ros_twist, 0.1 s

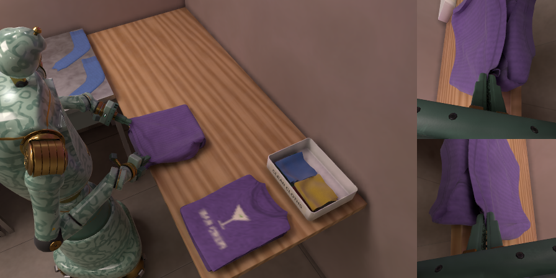R 358 -95 857, 68 54 -50, 49 17 85, 4. L 354 145 860, 70 -53 -49, -49 14 -86, 3. Base. Camera 248 -984 1984, 26 59 -77, 89 -45 -3

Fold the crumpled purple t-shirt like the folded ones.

right_twist: {linear: {x: 0.000, y: 0.000, z: 0.000}, angular: {x: 0.00, y: 0.00, z: 0.00}}
right_gripper: {position: 0.000}
left_twist: {linear: {x: 0.000, y: 0.000, z: 0.000}, angular: {x: 0.00, y: 0.00, z: 0.00}}
left_gripper: {position: 0.002}
cmd_vel: {linear: {x: 0.000, y: 0.000}, angular: {z: 0.00}}
